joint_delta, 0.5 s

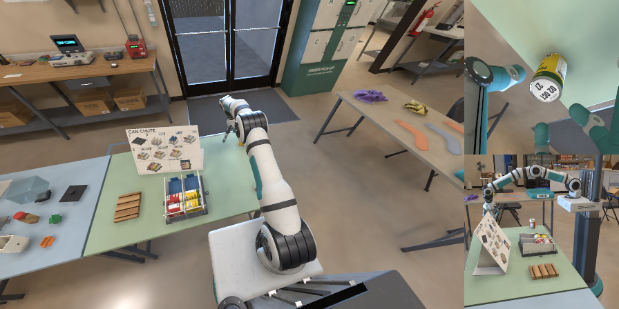R joints 0 64 52 -20 67 11, 771 -80 147, -3 -31 -95, 100 -6 -1, 64, tips 0 -40 147, 113 -37 129, 24 33 147, -23 33 146, -113 -37 129. Torso joints 718. Base. Camera 18 167 879, 61 -16 -77, -26 -97 0

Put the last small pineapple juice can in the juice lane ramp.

R519595370483527478499i499500500m500501500r500500500l500500500 B500500500
